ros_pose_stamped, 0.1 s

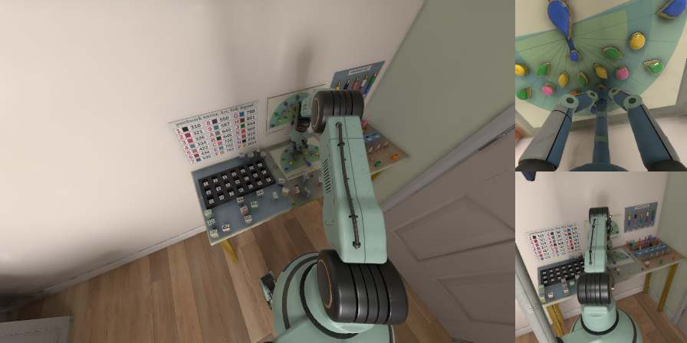R 552 -287 833, 1 0 -100, 69 72 0, 0, tips 0 -6 147, 6 4 148, -7 4 147. Base. Camera 36 180 1533, 54 -25 -81, -42 -91 0
pose: {position: {x: 0.5520, y: -0.2871, z: 0.8327}, orientation: {x: 0.373, y: 0.928, z: 0.001, w: 0.003}}
gripper: {position: 0.0000}
thumb: {thumb_x: 0.0000, thumb_y: -0.0058, thumb_z: 0.1471}
index: {index_x: 0.0061, index_y: 0.0045, index_z: 0.1476}
middle: {middle_x: -0.0066, middle_y: 0.0045, middle_z: 0.1471}
base: {forward: 0.0000, left: 0.0000, turn_left: 0.000}

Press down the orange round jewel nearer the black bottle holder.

pose: {position: {x: 0.5520, y: -0.2871, z: 0.8337}, orientation: {x: 0.373, y: 0.928, z: 0.001, w: 0.001}}
thumb: {thumb_x: 0.0000, thumb_y: 0.0013, thumb_z: 0.1441}
index: {index_x: -0.0033, index_y: -0.0018, index_z: 0.1424}
middle: {middle_x: 0.0015, middle_y: -0.0008, middle_z: 0.1424}
base: {forward: 0.0001, left: -0.0001, turn_left: 0.000}
